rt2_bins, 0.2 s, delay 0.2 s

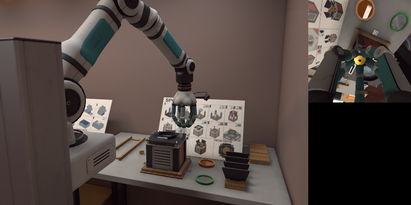R 607 -196 987, 0 0 -100, -86 52 0, 20, tips 0 -18 146, 18 -6 146, 12 15 146, -10 15 146, -17 -5 146. Base. Camera -399 -443 1262, 92 36 -17, 36 -93 -1

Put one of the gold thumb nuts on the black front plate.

0 128 128 122 128 128 128 247 128 128 128 128 128 128 128 128 128 128 128 128 128 128 128 128 128 128
